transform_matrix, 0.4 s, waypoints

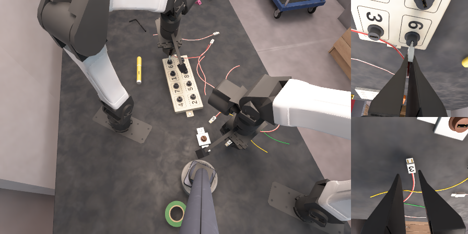R 136 -42 43, 24 -11 -96, 41 91 0, 24. L 355 267 56, 33 26 -91, -60 80 1, 6. Camera -105 25 593, 40 19 -90, 43 -90 0
right matrix: -0.878 0.414 0.241 0.136 0.400 0.910 -0.107 -0.042 -0.263 0.003 -0.965 0.043; gripper: 0.024
left matrix: -0.726 -0.603 0.331 0.355 -0.545 0.798 0.259 0.267 -0.420 0.007 -0.908 0.056; gripper: 0.006

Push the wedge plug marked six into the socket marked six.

right matrix: -0.878 0.413 0.241 0.136 0.400 0.911 -0.105 -0.042 -0.263 0.005 -0.965 0.043
left matrix: -0.677 -0.604 0.421 0.352 -0.511 0.797 0.322 0.265 -0.530 0.003 -0.848 0.055; gripper: 0.000
